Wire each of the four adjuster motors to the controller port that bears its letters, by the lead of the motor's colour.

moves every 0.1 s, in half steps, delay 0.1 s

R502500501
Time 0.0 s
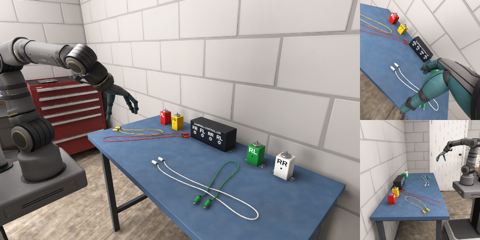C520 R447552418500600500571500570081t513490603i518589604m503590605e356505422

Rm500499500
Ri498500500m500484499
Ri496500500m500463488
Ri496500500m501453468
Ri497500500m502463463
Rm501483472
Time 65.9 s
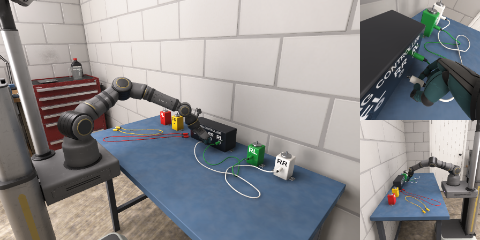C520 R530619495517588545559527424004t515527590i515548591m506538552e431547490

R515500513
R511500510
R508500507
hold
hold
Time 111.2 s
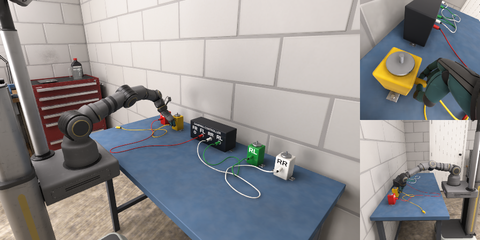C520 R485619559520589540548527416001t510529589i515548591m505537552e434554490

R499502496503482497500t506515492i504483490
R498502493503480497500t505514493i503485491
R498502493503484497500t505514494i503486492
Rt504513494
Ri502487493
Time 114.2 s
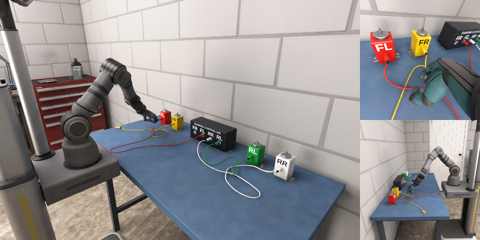C520 R447612556485586549598519496012t514522591i515556592m505537562e428521468

R418500520503426490500
R418500520503426490500e500496494
R418500520503428490500e506500496
R418500520505428491500
R418500520505428491500
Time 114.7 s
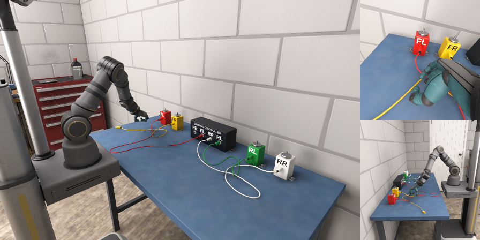C520 R431612560470587540590512543012t514522591i515556592m505537562e427520467

R418500520505426491500
R417500522503426490500
R417500522503426490500
R417500524504426489500
R419500522506428489500
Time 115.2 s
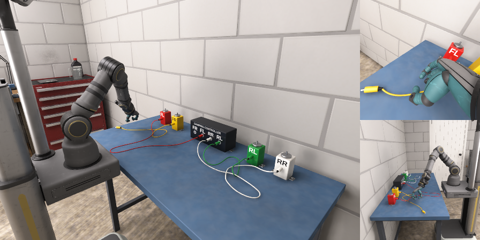C520 R414613563459588524560506580012t514522591i515556592m505537562e425520471

R421502523505430491500
R431514518504440493500
R445528514502452494500
R464538507501468496500
R482538503
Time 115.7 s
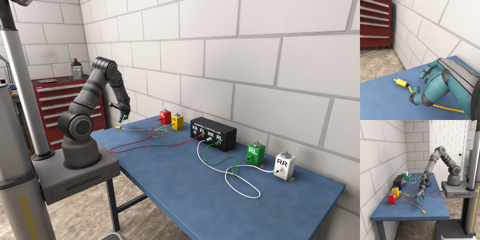C520 R401615567458590509523501597012t514522591i515556592m505537562e418522479

R493528502
hold
hold
hold
hold
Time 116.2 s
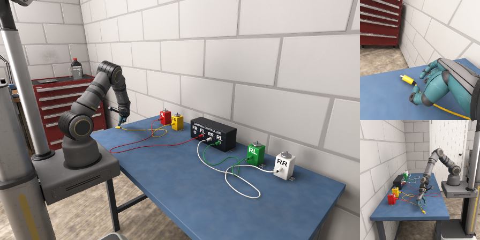C520 R399620567458590507517501598012t514522591i515556592m505537562e421525480

R501498498
R500500500
R494504506
R485512514
R476522522501498498500
R472530527
R478536522
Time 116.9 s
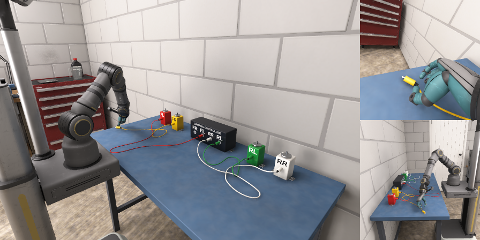C520 R397622569458591507517501599012t514522591i515556592m505537562e421528483

R487536515
R494528506
R497518503
hold
R500504500
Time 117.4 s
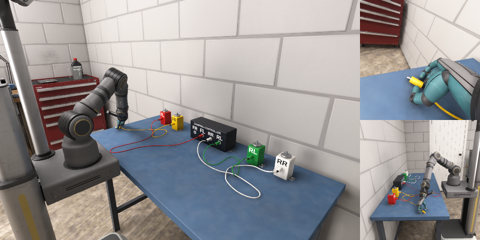C520 R394628572459591507517500599012t514522591i515556592m505537562e425534486

hold
hold
hold
Rt501503500i500497500
R503500499t501505500i501495500
Ri500495500
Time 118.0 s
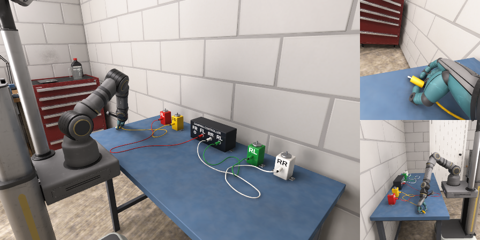C520 R394628572459591507517500599010t514523591i515555592m505537562e426535486

R505498497i500495500
R505498497i500495500
R505498497t499497499i500497500
Rt500500498i501498498
Rt500504497i501496497m500500497
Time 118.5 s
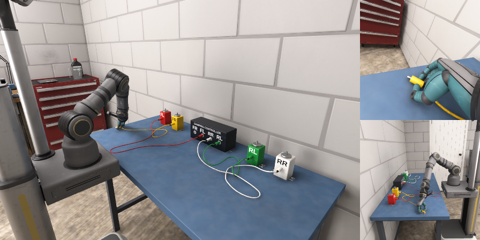C520 R395628572459591507517500599006t514525591i515549592m506537562e426535486

Rt501508496i501495496
Rt501507497
Rt501507498i501494498m500500497
hold
R503496499m500500497
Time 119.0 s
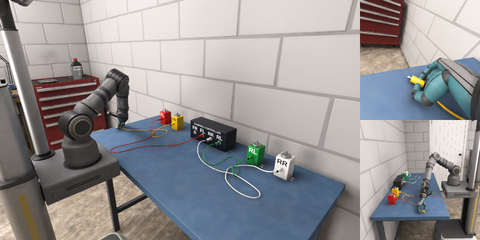C520 R395628572459591507517500599003t515527589i515549591m506537558e426535486

R503488499t501507498i501493497m500500497
R503474499
R506450496500502500500
R511428491502508501500t501508497i501492497m500500498
R530424478502520501500
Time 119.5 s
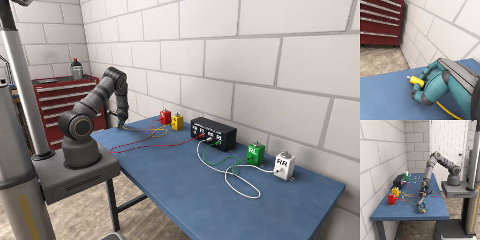C520 R395624572459591507517500599003t515527590i515548591m506537555e421529484

R551436464500532500500
R565460454497540501500
R570478451498544499500
R570490451500544500500
R576492447502550501500
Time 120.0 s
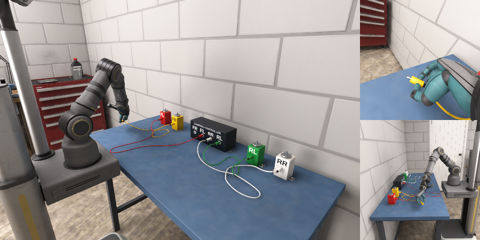C520 R405615565461591515538501592003t515527590i515548592m506537553e427523472

R591494439502558501500e559506429
R602496430502568501500e541496431
R613498423500572500500e525490436
R616498420500576500500
R616500420500576500500
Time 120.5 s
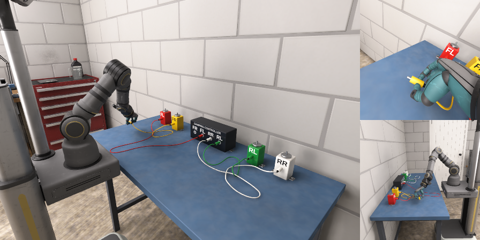C520 R423614553470591530572500570003t515527590i515548592m506537553e435522460

R616500420500576500500
R616500420500578500500e491484468
R616500420500578500500e492488472
R616500420498578499500e496492480
R616502420498576499500e499496485
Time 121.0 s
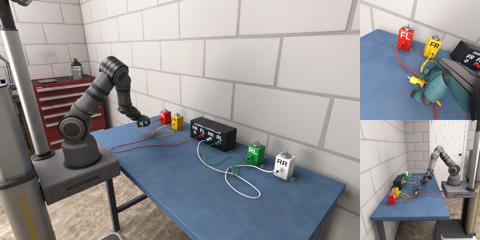C520 R446614539488590541597501526003t515527590i515548592m506537553e434519453

R616502422498576499500i502492495m500501499e504500489
R616502422498576499500e509506492
R616500422500578500500e514510496
R617500422500578500500e518514497
R617500422500578500500e523520499
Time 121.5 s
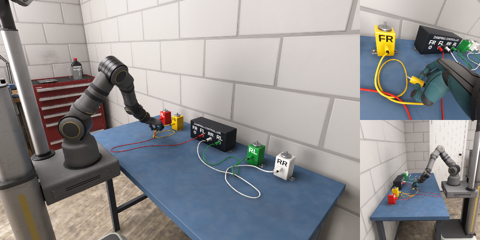C520 R469614524509591541597501476003t515527590i516548592m506538553e435520451

R616500426498576499500e528526503
R616500428498574499500e532532504
R611504441498568499500
R608510465498556499500
R601516494500540500500
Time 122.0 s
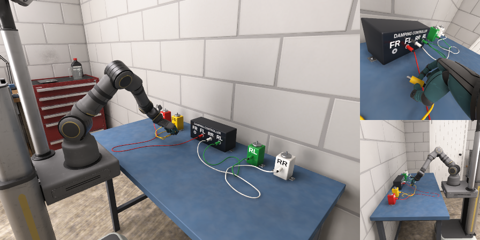C520 R491615510528591532574501433003t515527590i516548592m506538553e442526452

R593520524501524498500
R578522538
R561518540
R541514530
hold
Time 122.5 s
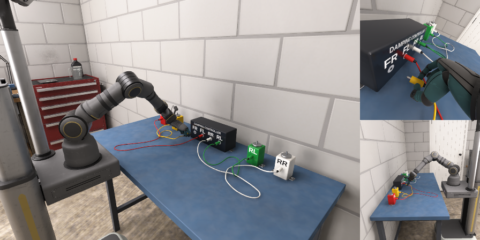C520 R507618515532591527564501423003t515527590i516548592m506538553e448537459

Rt502507497
hold
hold
hold
hold
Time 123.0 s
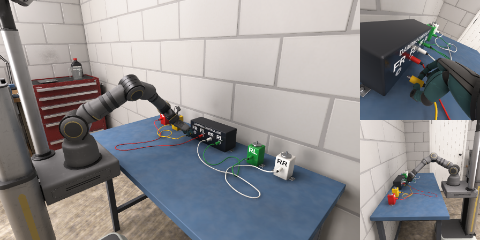C520 R509619516533590528564500423004t516527590i516548592m506538553e448538460

hold
R506498506496504505500
R513496513493510508500
R519498519491512510500
R522498522493510510500
R522500517
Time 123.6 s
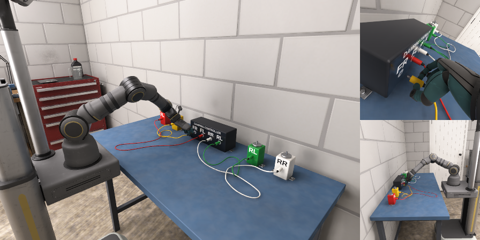C520 R511619518530592523561500420004t516527590i516548592m506538553e449542463

R517498514497504503500
R511500510
R508498507
hold
hold
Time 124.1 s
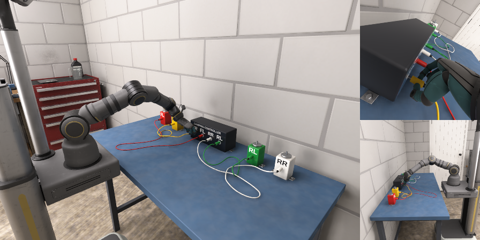C520 R513619520529593521558500419003t515527590i516548592m506538553e449545466

hold
hold
R504502501500494500500t503513494i502487491m500500501
R504504499500490500500t504521489i504481485
R506504502t504523487i505479483
R509504505502498501500t504524486
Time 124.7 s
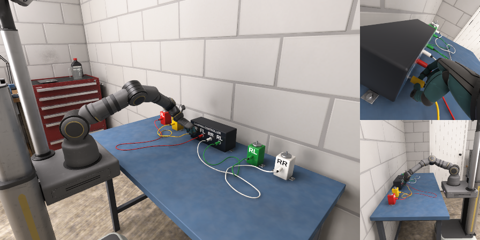C520 R513619520528593522561500421003t515527590i515547591m506538553e449545465

R512502508502504501500
R513500511500508500500m500500499
R513500513500510500500t505523486
R513500513500512500500
R515500513500512500500
